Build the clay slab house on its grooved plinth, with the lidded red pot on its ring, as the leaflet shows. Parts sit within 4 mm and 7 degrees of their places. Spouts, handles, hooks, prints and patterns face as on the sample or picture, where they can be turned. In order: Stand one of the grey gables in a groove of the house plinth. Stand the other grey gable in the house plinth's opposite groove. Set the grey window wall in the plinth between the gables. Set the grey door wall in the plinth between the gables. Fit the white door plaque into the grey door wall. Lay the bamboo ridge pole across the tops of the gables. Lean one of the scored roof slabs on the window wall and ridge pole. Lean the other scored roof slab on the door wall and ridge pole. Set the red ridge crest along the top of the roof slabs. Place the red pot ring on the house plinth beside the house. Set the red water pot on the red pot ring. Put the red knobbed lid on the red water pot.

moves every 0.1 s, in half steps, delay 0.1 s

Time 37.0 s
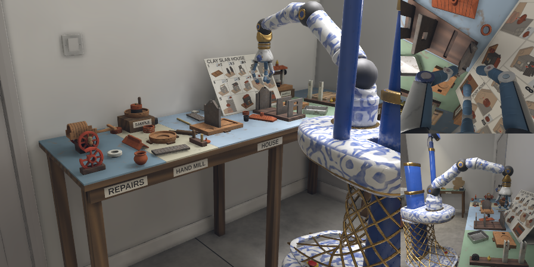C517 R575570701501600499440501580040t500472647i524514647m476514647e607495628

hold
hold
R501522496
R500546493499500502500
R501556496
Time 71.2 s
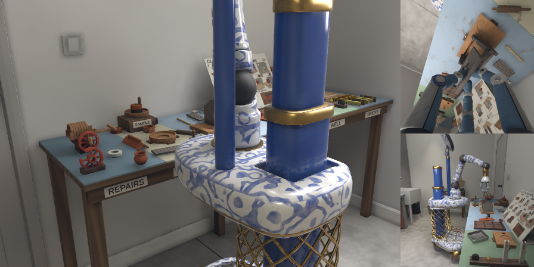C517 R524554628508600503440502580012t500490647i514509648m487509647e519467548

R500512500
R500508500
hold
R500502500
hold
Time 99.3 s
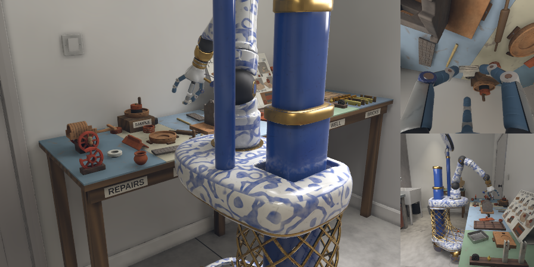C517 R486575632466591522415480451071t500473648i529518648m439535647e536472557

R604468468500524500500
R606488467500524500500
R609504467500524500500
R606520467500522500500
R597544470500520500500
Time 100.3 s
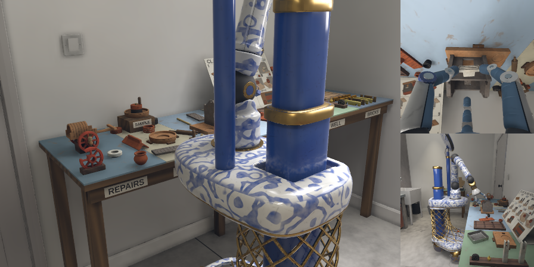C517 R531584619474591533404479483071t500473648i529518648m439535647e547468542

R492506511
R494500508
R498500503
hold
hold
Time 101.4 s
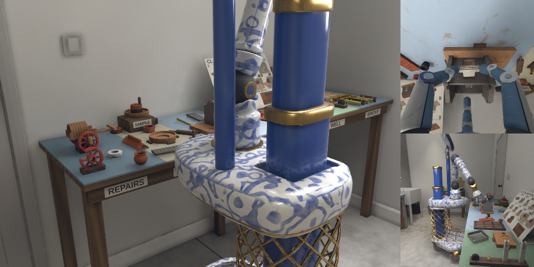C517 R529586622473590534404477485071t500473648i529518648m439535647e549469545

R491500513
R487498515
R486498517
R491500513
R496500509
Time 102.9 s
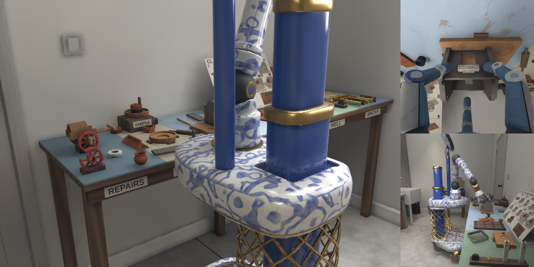C517 R526586626473590535404476486087t500458646i536522647m439535647e548471549

Rt500502501i498499500
R499500502t500502501
Rt500502501
Rt500502500
Rt500500499
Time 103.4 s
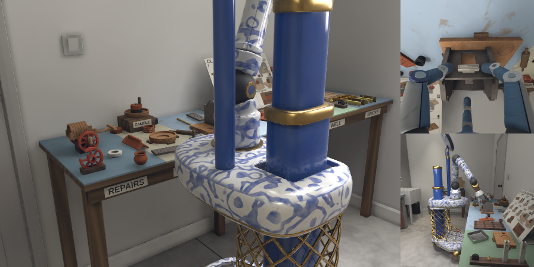C517 R526586627473590535404476486082t500461648i533520648m439535647e548471549

R501498498t500499499
R506492492t500498500
R510484485
R513474482t500499500
R513466482e479482468
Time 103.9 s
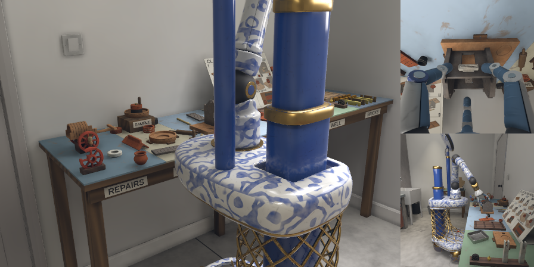C517 R527584625473590535404476486083t500460647i533520648m439535647e548470547

R510466485t500501499i501500499e476484471
R507476490e483490478
R503488495e492496490
Re497498498
R500498500
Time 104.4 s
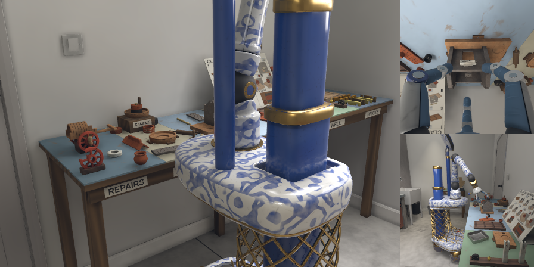C517 R529578622473590535404476486083t500461646i534520647m439535647e543466540

hold
hold
Rt500494502i506503502m498501500
Rt500484504i517510503m495503500
Rt500467502i526515502m492505500
Rt500465498i530517498m493505499
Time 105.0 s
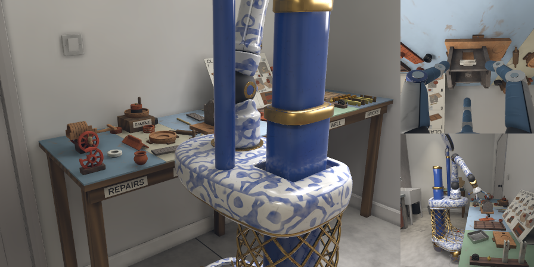C517 R529578622472590535404476486102t500449650i545526650m435537647e543466540

Rt500478497m495503500
Rt500488497m498501500
hold
Ri502501499
R496498502t500505500i499499499m503498500
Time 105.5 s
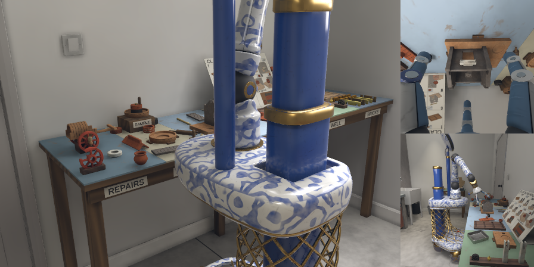C517 R529578622472590535404476486142t500418646i570541647m429541647e543466540

R477488505498496496500t500514500i493496500m507496500
R451478510494492491500i490494500m510494500
R424472517490488486500t500509500i490494500m510494500
R405472524487484484500t500506500i491495500m509495500
R400486537487480484500i490495500m509495500
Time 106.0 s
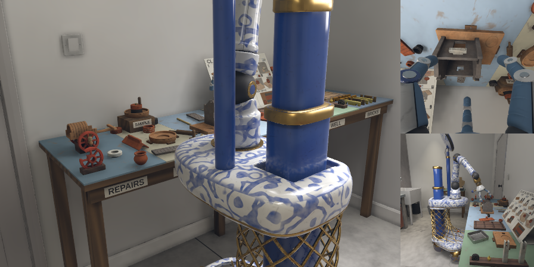C517 R517573624477593529404483480120t500432647i559534647m441534647e537465541

R401504547485480482500t500505500i490494500m509495500
R406520554485480482500t500506500i491494500m509495500
R408528558485480482500t500507500i490494500m509494500
R416538560486480485500t500508500i490494500m510494500
R422544565486480485500t500508500i490494497m510494499
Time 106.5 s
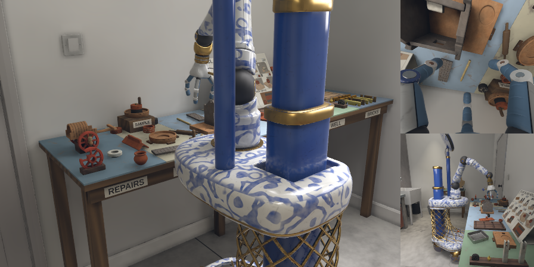C517 R493577637489599512407495464092t500442647i544525647m454526647e529473561

R431552566486482488500t500508500i490494492m510494494
R439556565488484489500t500508500i490494489m511494490
R455554554491488491500t500508499i490494489m511494487
R469548537493492495500t500511493i490495493m510495491
R483536520497494498500t500512489i495498496m508495495
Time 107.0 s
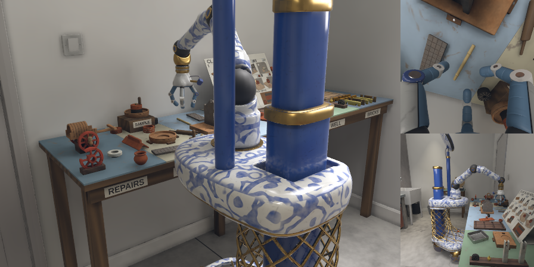C517 R477590652500600500413499451056t500455646i528516635m472516635e516495585

R495526511t500512488i498499499m502499499
R498514503t500511492i497498500m503498500
R500508500t500508496
Rt500503501i498499499m502499499
R501502498t500500501i492495495m509495495
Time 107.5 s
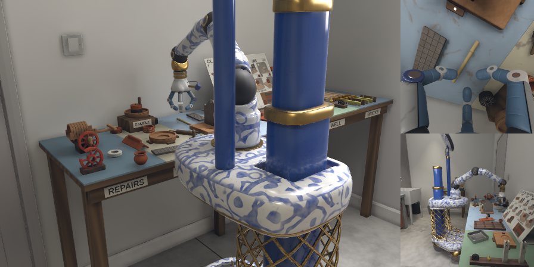C517 R476595654500600499414500449036t500473633i522513633m478513633e513502589

Rt500497500i499500500m501500500
Rt500503498i501501501m498501501
R500502500t500503499
R502524501i502501501m498501501
R503548502t500501500
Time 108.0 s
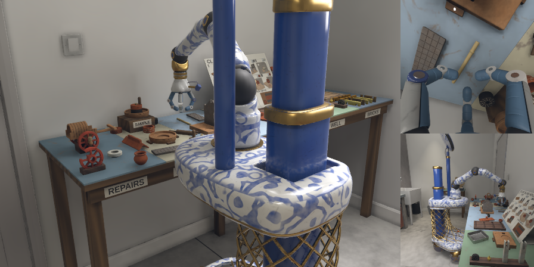C517 R476596654500600499414500449033t500474633i521512632m479512632e513502589

R503558502501500498500
R502556501
R502542501
R502528501
R500514500
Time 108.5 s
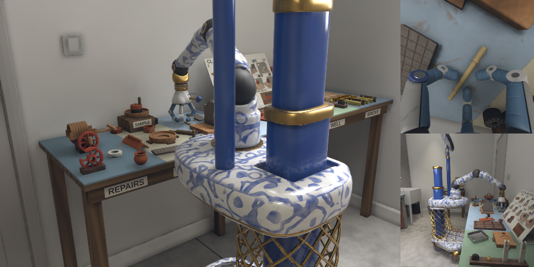C517 R476610654501600499414500449034t500475632i521512632m478513632e512508592

R501510498
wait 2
Rt500502501i499499501m502499501
Rt500505501i497498501m503498501
Rm503498501
Ri497498501m504498501
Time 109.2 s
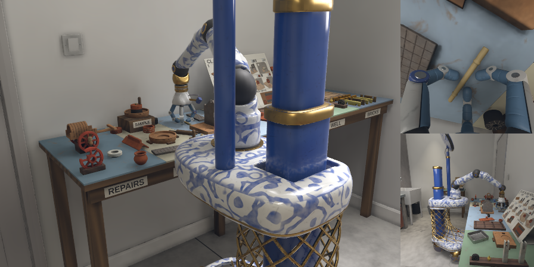C517 R476610654501600500414501449031t500477632i520512632m480512632e512508593

Rt500503501i497498501m504498501
Ri497498501m504498501
Rt500503501i496498501m504498501
Rt500503501i496498501m504498501
Rt500503500i496498500m504497500
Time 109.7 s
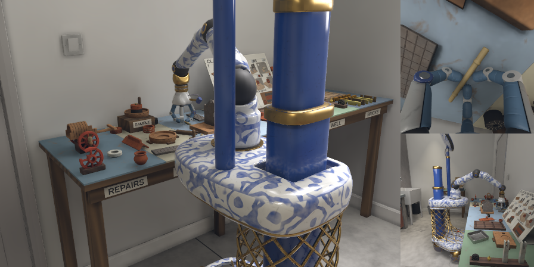C517 R477610654501600500414501449020t500482632i516509632m485509632e512508593

Rt500503500i496498500m504497500
Rt500499500i496498500m504497500
R498508499i497498501m499500501
Ri497498501
Rt500499501i497498501
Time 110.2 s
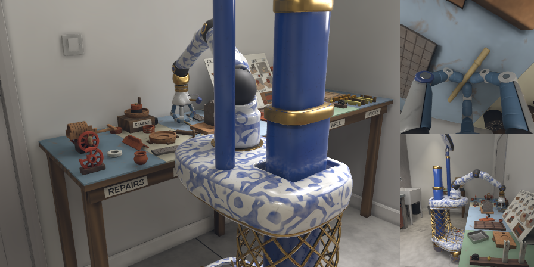C517 R476610654501600500414501449012t500483632i511507632m489506632e512508593

Ri497498501
Ri497498501
Ri501500501m499501501
Rt500502500i498499499m503499499
Rt500505498i496497497m506497497
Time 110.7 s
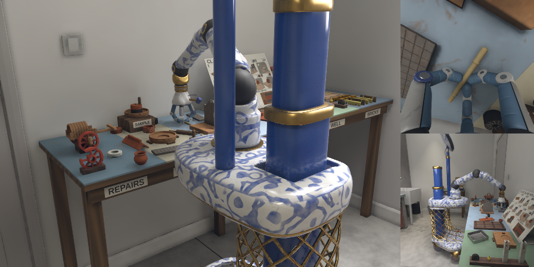C517 R476610654501600500414501449010t500483632i508505632m489506632e512508593

Rt500506497i493496495m507496495
R498502499m505496496
R498478499i495495496m504496497
R500448497i495495497
R504414498500504500500
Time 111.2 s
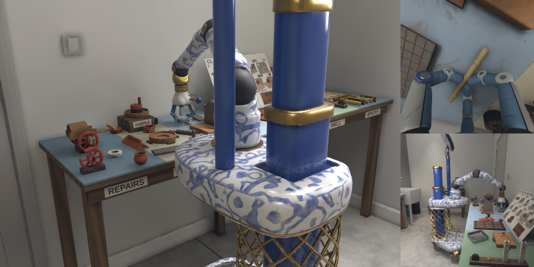C517 R476609654501600499414501449006t500484631i507505630m492505630e512508592

R511398495500508500500
R521414491498520499500
R533440484498532499500
R537462482500538500500
R540470482500540500500
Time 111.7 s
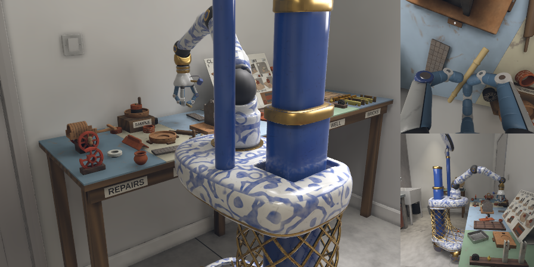C517 R480588652501600499408501462005t500484632i506505631m493505630e515496585

R540474482498540499500
R540476482498540499500
R538474480500540500500
R540474482500538500500
R539476483500538500500
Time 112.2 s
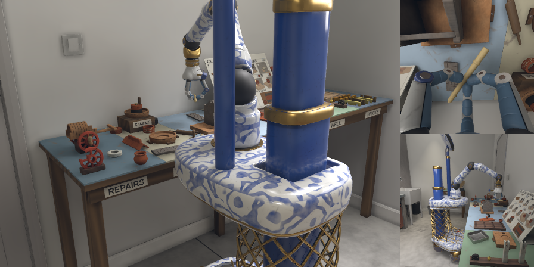C517 R491581647501600500400501498005t500484632i506505631m493505630e519487578

R540478482498540499500
R540480482498540499500
R540480482500538500500
R540482482500538500500
R540484482500538500500
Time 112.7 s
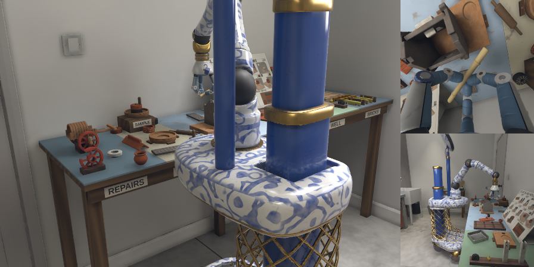C517 R502575643501600500406501533005t500484632i506505631m493505630e522480571

R539486483498540499500
R540486482498540499500
R538490480500540500500
R540496482501538498500
R533502484500532500500
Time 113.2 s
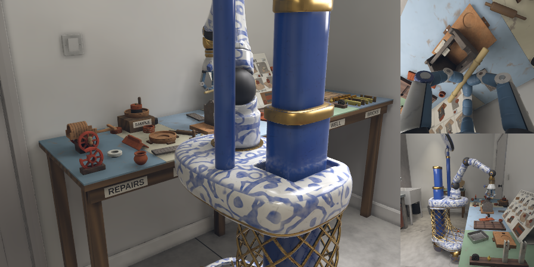C517 R512572638501600499424501565005t500484632i506505631m493505630e524476565

R528508488500528500500
R519512491498520499500
R511514495498510499500
R504514498500504500500
R503510500
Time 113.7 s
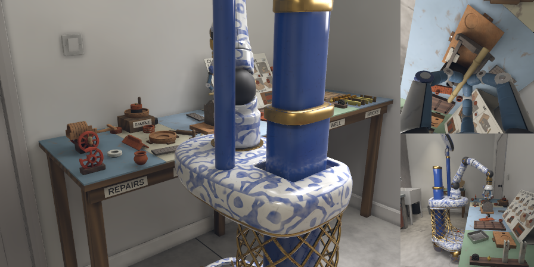C517 R518574635502600499440502580005t500484632i506505631m493505630e525475564

R500504500
hold
hold
R499510502
R499520502
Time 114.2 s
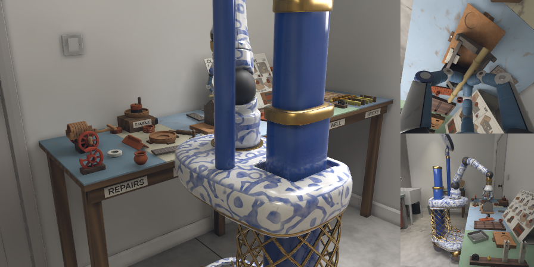C517 R519575635502600499440502580005t500484632i506505631m493505630e525475564

R497522500
R498518499
R500516500
R500514500
R500510500
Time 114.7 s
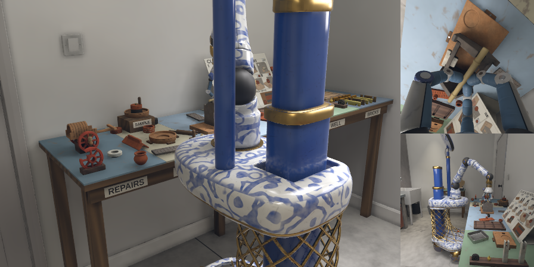C517 R518580635502600499440502580005t500484632i506505631m493505630e524476566

R500506500
hold
R500504500
hold
hold
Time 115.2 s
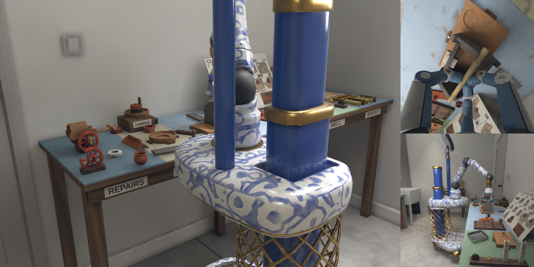C517 R518581635502600499440502580005t500484631i506505630m493505630e524477567

Rt500504498i497497497m503498498
Rt500501499i499499499m501499499
Rt500499500i501500500m499500500
Rt500499500i501500500m499500500
Rt500498500i502501500m498501500
Rt500498500i502501500m498501500
Rt500494500i507504501m492504501
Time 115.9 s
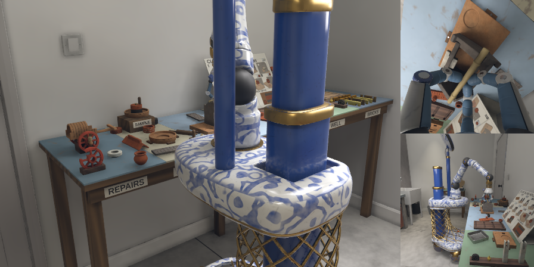C517 R518582635502600499440502580009t500482631i507506630m492506630e524477567

Rt500492501i512506502m490505502
Rt500495501m491505502
Rt500500501i507503501
hold
Ri502500500
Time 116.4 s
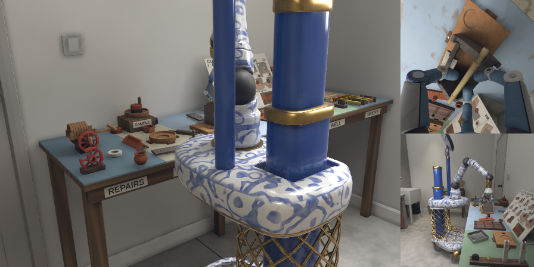C517 R518582635502600499440502580030t500475632i518511632m481511632e524477567

hold
hold
hold
R500484500
R500468500
R500464500
